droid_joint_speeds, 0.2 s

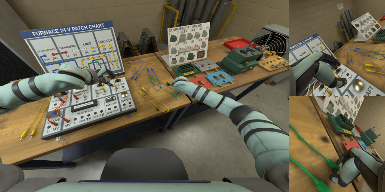R joints 50 42 -55 85 55 -102 126, 561 -260 -2, 0 0 -100, 73 -69 0, 3, tips 15 26 90, 16 47 91, 5 37 53. L joints 53 72 -47 131 62 -74 106, 479 170 207, 17 -35 -92, -98 -6 -16, 37, tips 13 -15 104, 20 -64 105, 5 -64 105. Torso joints 273. Base. Head 0 49. Camera 119 1 571, 58 0 -81, 0 -100 0

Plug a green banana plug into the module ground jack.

[0.00, 0.01, 0.01, 0.01, 0.01, -0.01, 0.00, 1.00, 0.000, 0.000, 0.000, 0.000, 0.000, 0.000, 0.000, 0.000, 0.000, 0.00, 0.00, 0.00, 0.00, 0.00, 0.00, 0.00, 0.54, 0.000, 0.000, 0.000, 0.000, 0.000, 0.000, 0.000, 0.000, 0.000, 0.000, 0.000, 0.000, 0.00, 0.00, 0.00]
